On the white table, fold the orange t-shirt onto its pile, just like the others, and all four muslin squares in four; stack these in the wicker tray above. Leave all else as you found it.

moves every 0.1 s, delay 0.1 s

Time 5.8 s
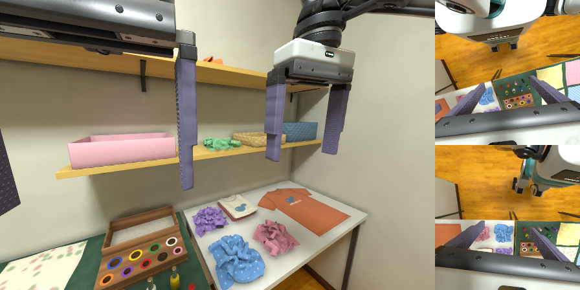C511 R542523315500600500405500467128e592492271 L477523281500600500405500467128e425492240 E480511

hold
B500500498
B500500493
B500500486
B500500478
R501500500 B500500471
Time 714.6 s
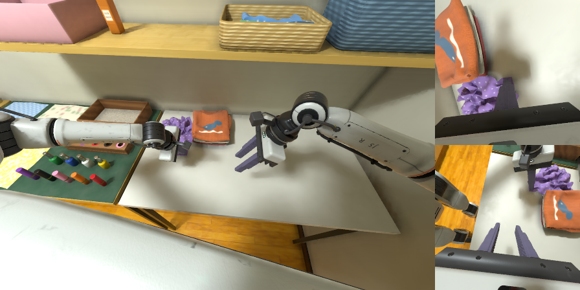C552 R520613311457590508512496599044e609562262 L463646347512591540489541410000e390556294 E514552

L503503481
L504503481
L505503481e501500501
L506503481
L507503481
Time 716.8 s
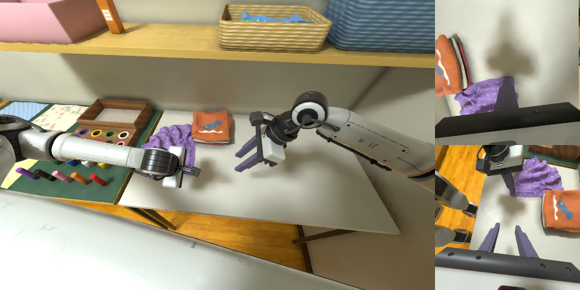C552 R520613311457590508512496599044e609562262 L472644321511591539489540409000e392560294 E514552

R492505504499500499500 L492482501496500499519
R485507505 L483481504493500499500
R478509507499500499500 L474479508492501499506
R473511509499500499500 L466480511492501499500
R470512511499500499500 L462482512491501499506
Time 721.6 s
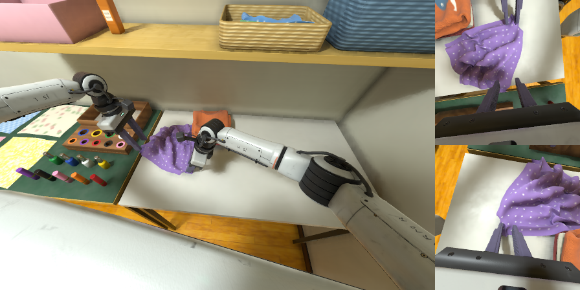C552 R471646326459591505511499599026e558574277 L422626343514599498488500401044e377544280 E514552

hold
hold
hold
R501503500500500500495
hold
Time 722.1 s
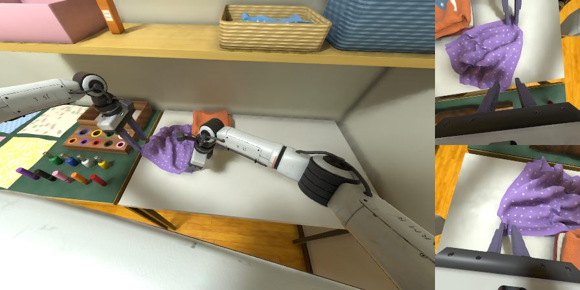C552 R471646326459591505511500599016e557574277 L422626343514599498488500401044e377544280 E514552

hold
hold
R501503500500500499494
hold
hold
hold
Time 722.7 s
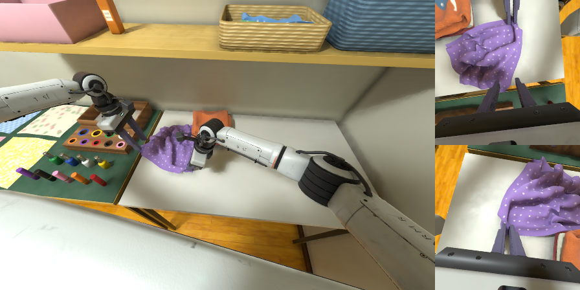C552 R471646326459591505511500599011e557574277 L422626343514599498488500401044e377544280 E514552

R501503500500500500497
hold
hold
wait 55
R503499496 L501500498
R505495491 L503500496
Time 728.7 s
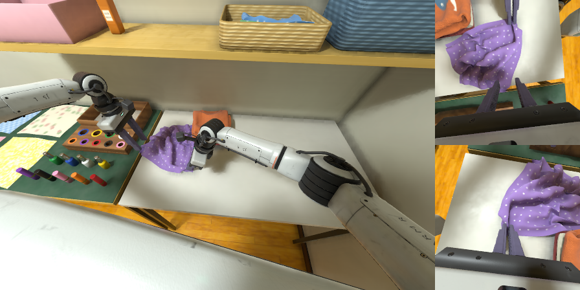C552 R471646326459591505511499599007e557574277 L422626343514599498488500401044e377544280 E514552

R507494486500500500495 L505500493
R508496482 L507501490
R511499480 L509501488
R512500480 L509502487
R514500480499500500500 L509502486
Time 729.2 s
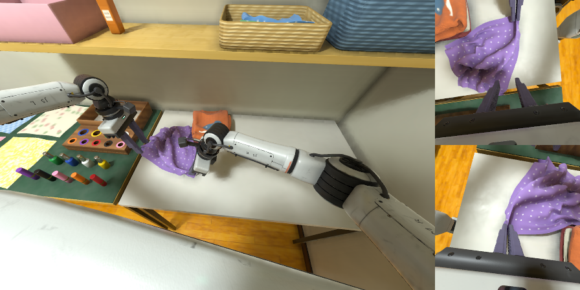C552 R474644319459591506511499599005e567575276 L425626339514599498488500401044e375544279 E514552

R515500480 L510502485
R515500482 L511503486
R516500483 L511503486
R517500484 L510503487
R517500484 L511503487
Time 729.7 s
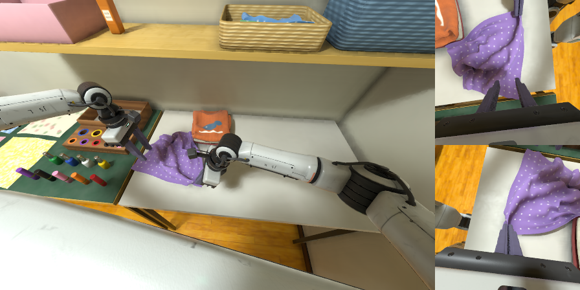C552 R484644307459591505512499599003e579576273 L431627330514599498488500401044e374544276 E514552

R518501485 L512504487
R518501487 L511504488
R515501490 L509503491
R510501493 L506502494
R505501496 L504501496
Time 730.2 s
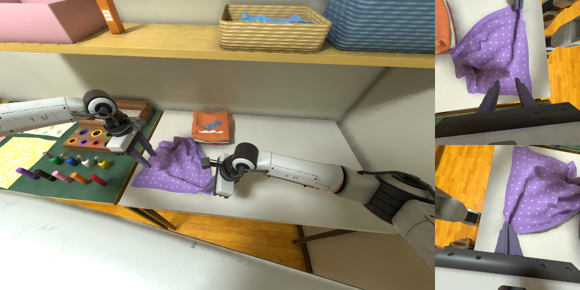C552 R493644300459591505512499599003e590576268 L437629324513599498488500401044e374544276 E514552

R502500499
L500500500
hold
L499501499
L495503494
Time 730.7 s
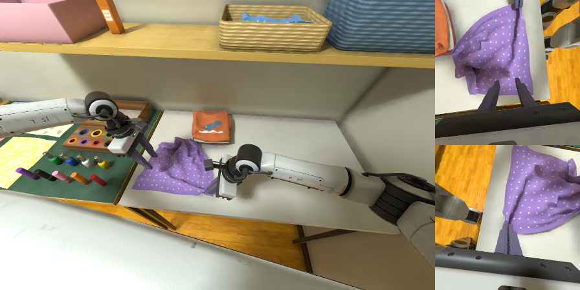C552 R494644299459591505511500599003e591576267 L438629323514599498488500401044e374544276 E514552

L490507488
L485512483
L482515481
L480518482
L480520486
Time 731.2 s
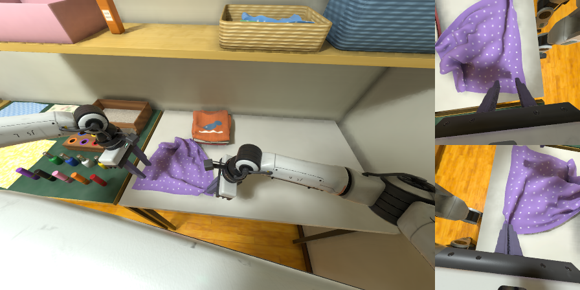C552 R494644299459591505511500599003e591576267 L431634316514599498488500401044e370543269 E514552

L482520489
L486519492
L492516496
L496512498
L499508499
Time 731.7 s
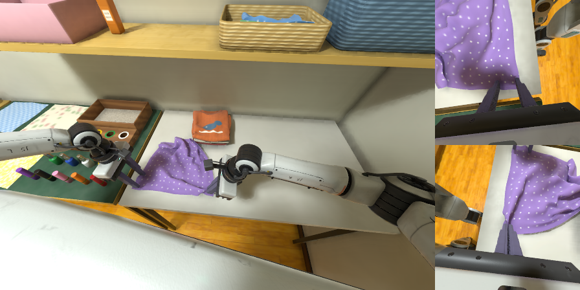C552 R494644299459591505511500599003e591576267 L423645311514599498488500401044e368542264 E514552

L500504500
hold
hold
L500502500500500500493
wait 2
L500502500500500500504
hold
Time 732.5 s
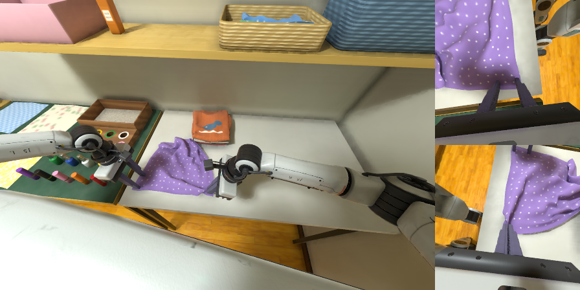C552 R494644299459591505511500599003e591576267 L422647311514599498488500401044e368543264 E514552

hold
L500502500499500500495
hold
L500502500500500500494
hold
